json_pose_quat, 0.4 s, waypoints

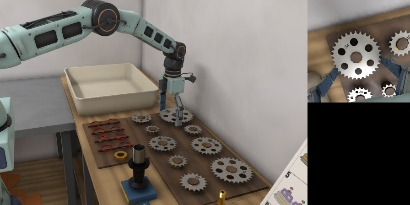R 665 228 24, 0 1 -100, 3 -100 -1, 135. Base. Camera 171 -753 574, 36 84 -41, 93 -38 3
{"arm": {"position": [0.665, 0.228, 0.024], "rotation": [0.003, -1.000, -0.014, -0.001], "gripper": 0.135}, "base": [0.000, 0.000, 0.000]}

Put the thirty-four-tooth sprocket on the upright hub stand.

{"arm": {"position": [0.663, 0.225, 0.035], "gripper": 0.125}}
